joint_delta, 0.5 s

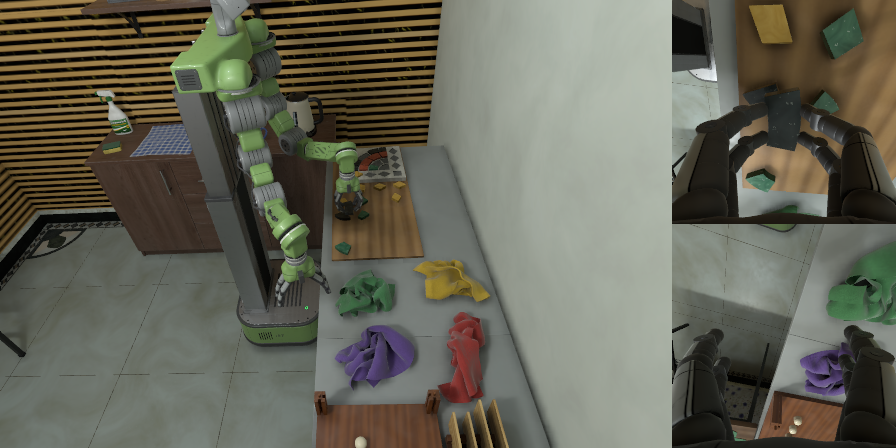R joints 68 -3 56 64 112 157 27, 244 -606 179, 0 0 -100, 96 28 0, 126, tips 18 -74 147, 18 74 147, -18 74 147, -18 -74 147. L joints -43 2 28 78 129 137 -2, 390 -97 80, 0 -1 -100, 100 10 0, 32, tips 18 24 147, 18 -24 147, -18 -25 146, -18 24 147. Torso joints 803. Base. Camera 403 -1346 1129, -4 74 -68, 100 0 -6

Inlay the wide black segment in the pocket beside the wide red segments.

R500502497500501498501500i500500500m500500500r500500500 L705403511611455557700485t500490497i500514496m500513496r500485495 B500500500
